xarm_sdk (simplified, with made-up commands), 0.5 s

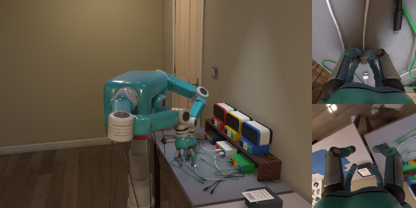R 348 -332 215, 16 2 -99, 62 78 12, 55, tips 0 -34 123, 34 0 123, 0 34 123, -34 0 123. L 279 139 11, 5 -10 -99, 42 90 -7, 14, tips 0 8 121, 8 0 120, 0 -19 122, -18 0 122. Base. Camera 570 -1514 816, -28 92 -27, 96 29 -1
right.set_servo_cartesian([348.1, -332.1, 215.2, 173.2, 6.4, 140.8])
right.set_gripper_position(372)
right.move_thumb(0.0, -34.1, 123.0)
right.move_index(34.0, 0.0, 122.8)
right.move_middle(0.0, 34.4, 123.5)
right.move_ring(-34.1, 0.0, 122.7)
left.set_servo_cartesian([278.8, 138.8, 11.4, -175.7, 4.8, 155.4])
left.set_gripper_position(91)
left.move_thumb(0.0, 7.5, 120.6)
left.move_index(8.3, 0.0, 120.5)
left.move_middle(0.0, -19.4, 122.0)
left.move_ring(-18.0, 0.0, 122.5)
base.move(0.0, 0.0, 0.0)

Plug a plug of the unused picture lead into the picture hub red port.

right.set_servo_cartesian([348.2, -332.1, 215.1, 173.2, 6.3, 140.8])
right.move_thumb(0.0, -35.0, 122.9)
right.move_index(33.7, 0.0, 122.7)
right.move_middle(0.0, 34.7, 123.4)
right.move_ring(-34.4, 0.0, 122.7)
left.set_servo_cartesian([279.3, 138.2, 33.6, -175.8, 4.8, 155.4])
left.set_gripper_position(0)
left.move_thumb(0.0, -13.7, 103.5)
left.move_index(-21.9, 0.0, 92.6)
left.move_middle(0.0, 16.0, 96.1)
left.move_ring(17.3, 0.0, 94.7)
